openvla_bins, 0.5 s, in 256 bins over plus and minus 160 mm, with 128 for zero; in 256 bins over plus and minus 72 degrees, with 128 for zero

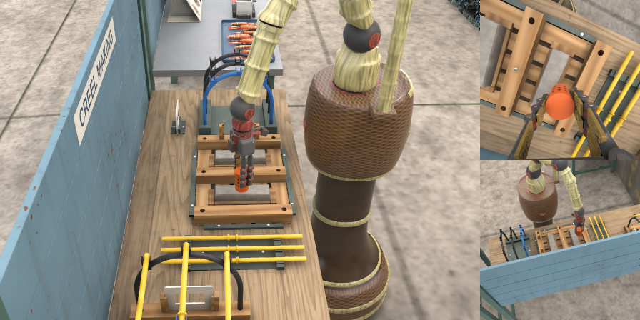R 7 57 1850, -1 79 61, 46 54 -70, 49. Base. Camera 1324, 1 -79 -61

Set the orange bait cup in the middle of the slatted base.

106 79 194 128 125 126 87 128 128 128
